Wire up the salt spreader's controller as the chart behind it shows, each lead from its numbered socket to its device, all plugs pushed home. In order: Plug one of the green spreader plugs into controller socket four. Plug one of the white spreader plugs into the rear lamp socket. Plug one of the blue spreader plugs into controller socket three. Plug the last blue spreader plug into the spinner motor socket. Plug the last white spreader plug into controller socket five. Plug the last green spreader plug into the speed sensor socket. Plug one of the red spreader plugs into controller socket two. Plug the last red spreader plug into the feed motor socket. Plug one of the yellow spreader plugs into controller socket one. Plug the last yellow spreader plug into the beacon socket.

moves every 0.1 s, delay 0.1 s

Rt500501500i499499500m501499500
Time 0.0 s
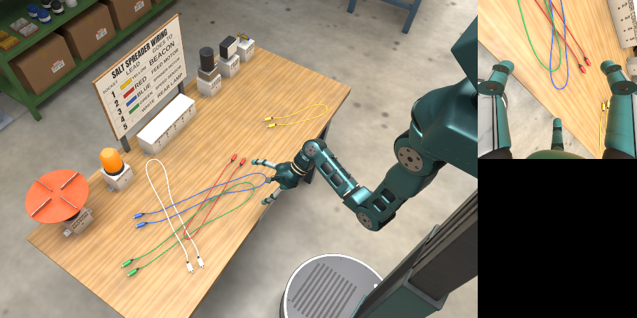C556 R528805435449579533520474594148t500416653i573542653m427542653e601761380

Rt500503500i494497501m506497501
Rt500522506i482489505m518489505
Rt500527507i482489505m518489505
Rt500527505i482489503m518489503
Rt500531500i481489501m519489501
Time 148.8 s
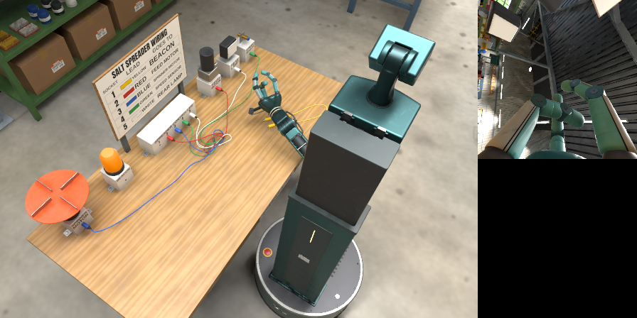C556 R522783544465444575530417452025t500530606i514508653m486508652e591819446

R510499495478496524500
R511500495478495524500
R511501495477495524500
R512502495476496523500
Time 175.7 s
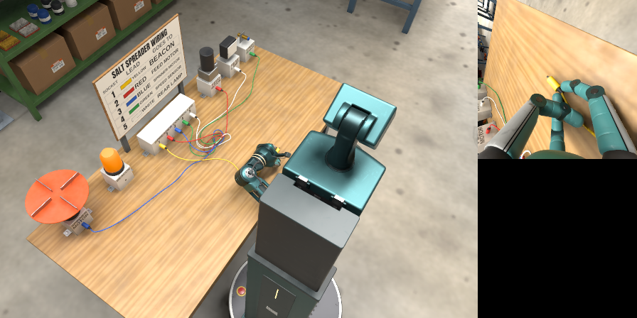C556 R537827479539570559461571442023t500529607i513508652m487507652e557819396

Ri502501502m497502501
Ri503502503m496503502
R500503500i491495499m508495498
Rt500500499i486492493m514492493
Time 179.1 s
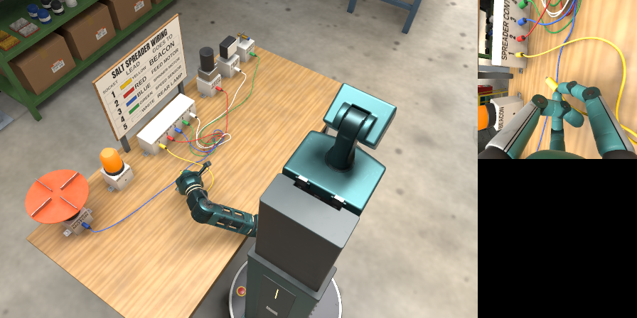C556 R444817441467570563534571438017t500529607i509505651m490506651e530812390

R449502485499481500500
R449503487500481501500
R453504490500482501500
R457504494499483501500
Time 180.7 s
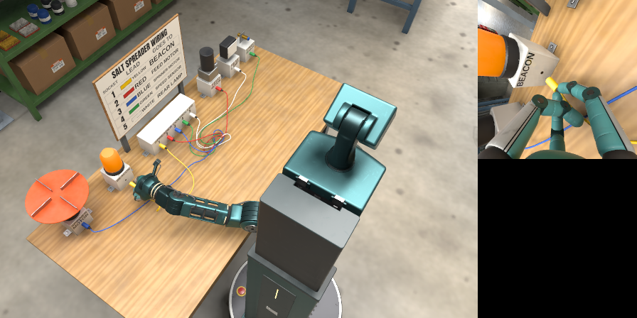C556 R405821436442570543556572459017t500529607i509505651m490506651e514801395

R494500504
R496500503
R496499502
R496499503
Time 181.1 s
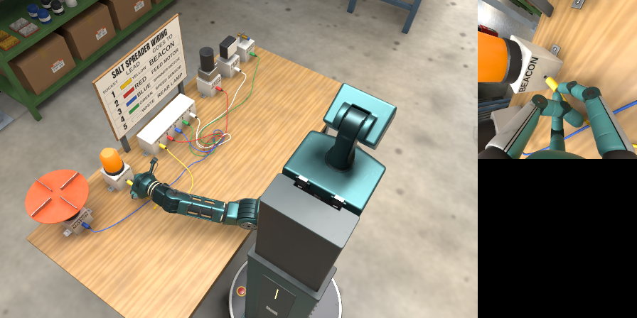C556 R402821438442570543556572459017t500529607i509505651m490506651e511799396

R496499503
R494499504
R493499505
R492499506
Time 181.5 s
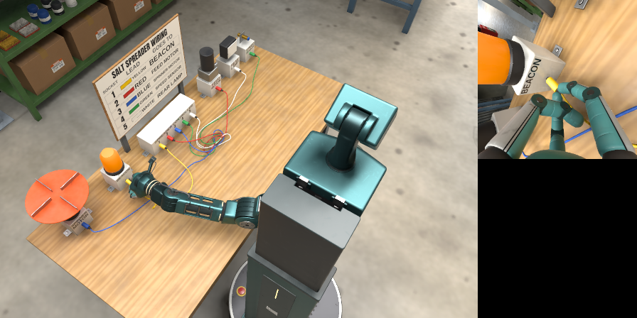C556 R401820438443570543556572459017t500529607i509505651m490506651e509797397

R492499507
R491498507
R493499506
Rt500500497
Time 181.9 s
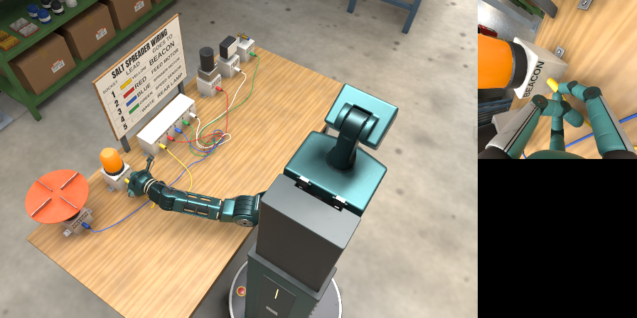C556 R399820439443570543556571458018t500529607i509505651m490506650e507795398

R497499503
R500500501t500500499
R501500500
R502500499t500500501
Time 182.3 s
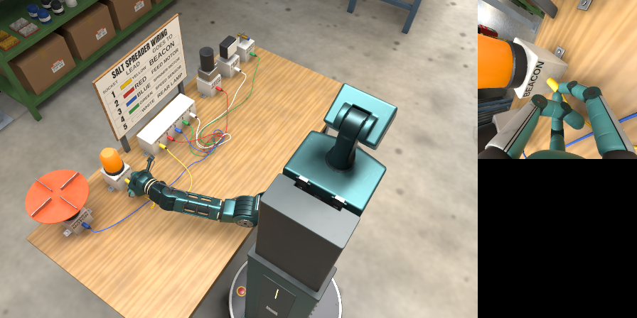C556 R400820439442570543556572459018t500529604i509505651m490506651e508796398

Rt500500501
hold
hold
hold
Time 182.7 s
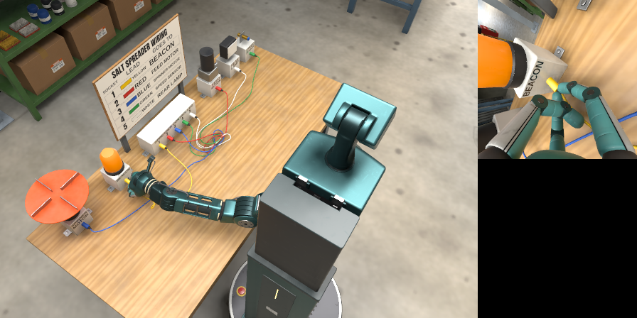C556 R400820439442569543556572459017t500530606i509505651m490506651e508796397

Rt500499498i506503500m494504500
Ri508504499m492504499
hold
Ri505503500m495503500
Rt500501501i501500502m500500502
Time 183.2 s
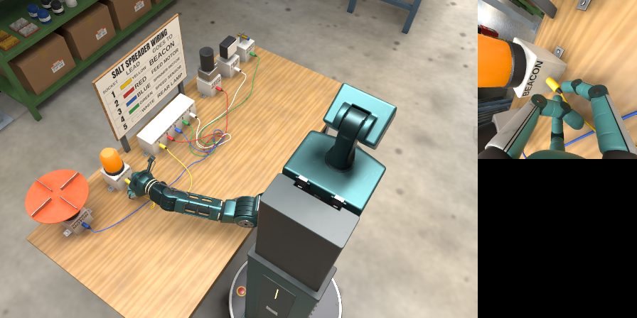C556 R400820439442570543556572459027t500529604i515509650m484509650e509796397

R500500500i498499502m502499502
Rt500501502m503498502
Rt500500502
hold
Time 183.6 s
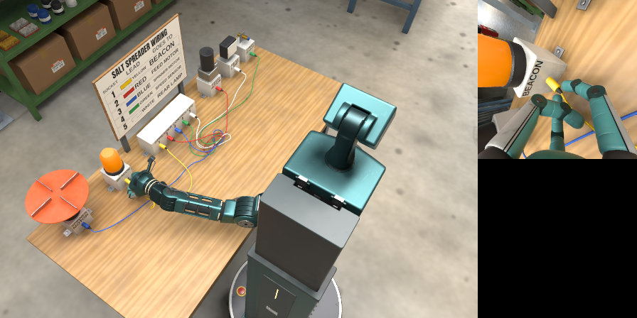C556 R400820439442570543556572459026t500530606i514508652m485509652e509796397

Rm501499500
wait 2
R502494499
R503488498
R507482495
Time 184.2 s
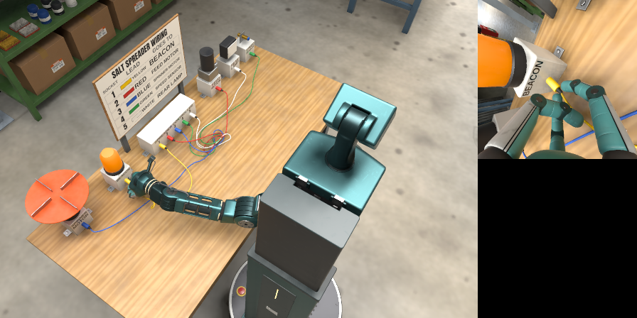C556 R400820439442569543556572459025t500529607i514508652m486508652e509797397

R511478492
R517478488
R522481485
R527481483
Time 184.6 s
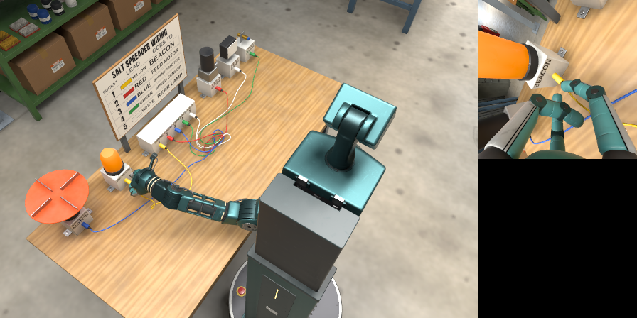C556 R406810435442569543556572459025t500529607i514508652m486508652e514801395

R530481481
R532481480
R532482480
R530484481
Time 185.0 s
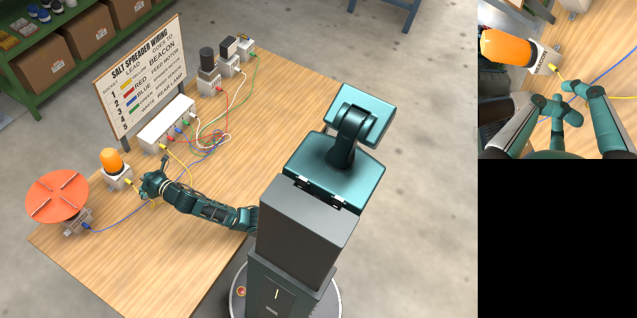C556 R419802426442569543556572459024t500529607i514508652m486508652e521807391

R528486482
R522489486
R516492490
R509496495
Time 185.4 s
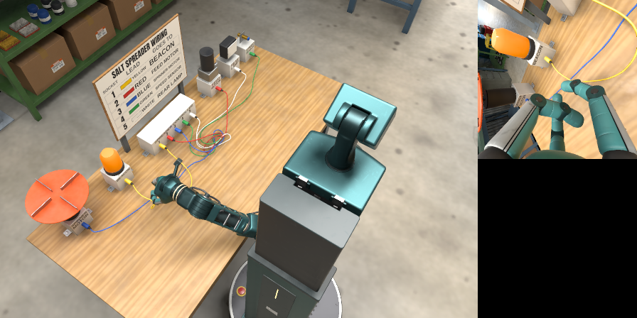C556 R429797420442569543556572459025t500529607i514508652m486508652e525809388

hold
R500500500
hold
Rt500487524i499499500m501499500
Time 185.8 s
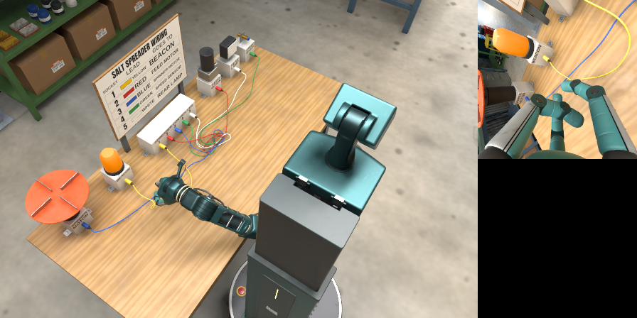C556 R432796418442569543556572459025t500529607i514508652m486508652e526810388

Rt500455543i504502500m496502500
Rt500455537i509505500m491505500
Rt500461519i514508500m486508500
Rt500470506i515509500m485509500
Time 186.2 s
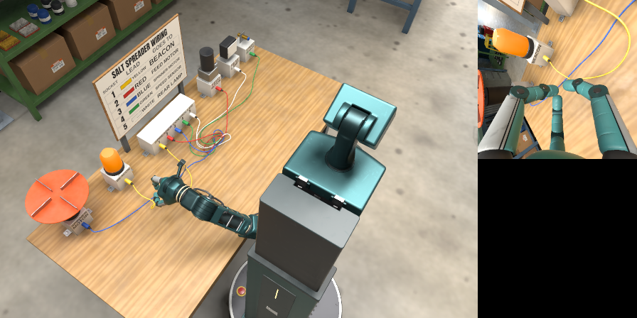C556 R432796418442570543556572459021t500488648i519511652m481511652e526810388

Rt500474503i516509500m484509500
hold
Rt500491500m493504500
Rt500497500
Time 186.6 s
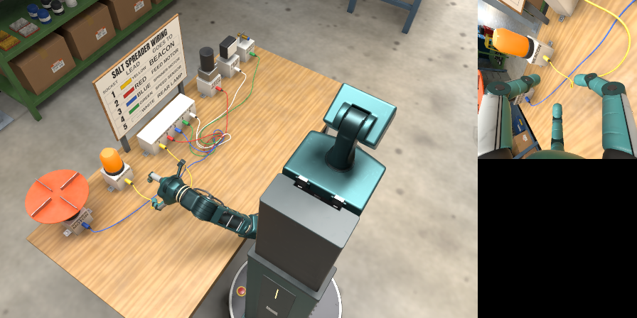C556 R432796418442570543556572459066t500458652i536521652m464521652e526810388

hold
hold
hold
hold
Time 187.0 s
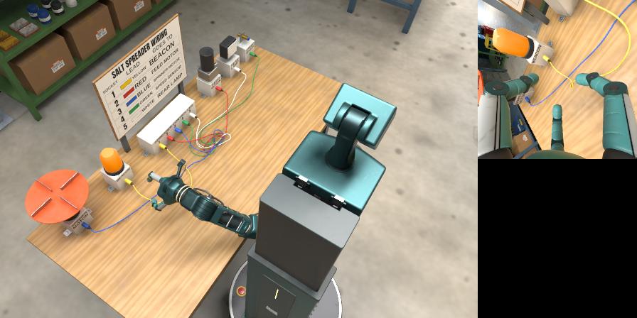C556 R432796418442570543556572459070t500456652i537521652m463522652e526810388

hold
hold
hold
hold
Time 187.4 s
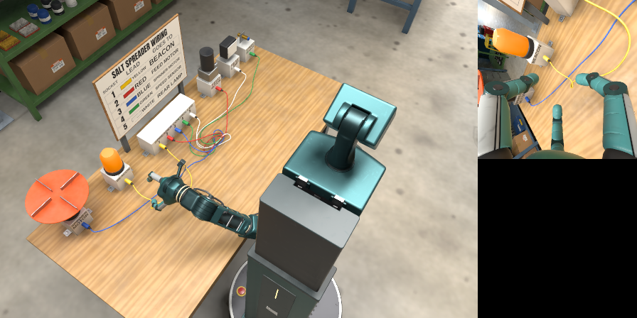C556 R432796418442570543556572459070t500456652i537521652m463522652e526810388

done
